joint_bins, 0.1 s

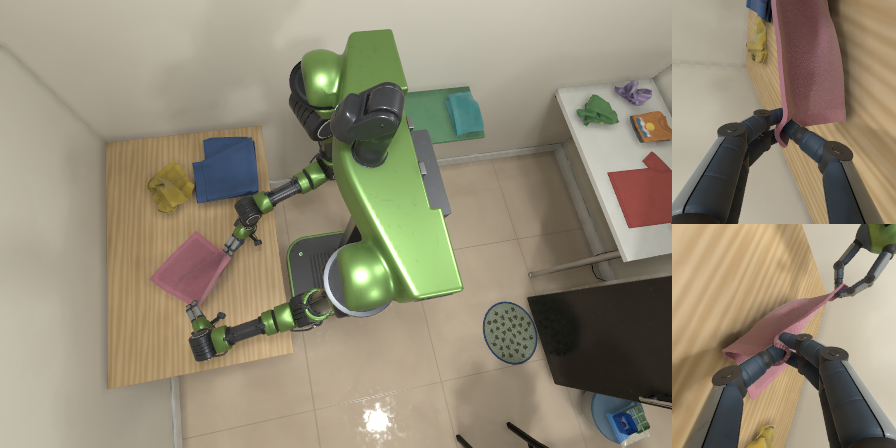R joints -21 -18 108 4 -78 -19, 432 -39 164, 61 51 -60, 46 39 80, 0, tips 0 -7 145, 12 3 147, -12 4 147. L joints 8 9 78 19 -81 -75, 580 141 165, 37 -78 -50, -21 45 -86, 0, tips 0 4 145, 12 -5 147, -12 -3 146. Torso joints 818. Base. Camera 204 294 1524, -14 -27 -95, -98 18 9

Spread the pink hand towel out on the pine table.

119 127 123 126 132 137 1 128 128 128 128 128 128 128 128 128 132 125 125 127 131 123 0 128 128 128 128 128 128 128 128 128 128 128 128 128
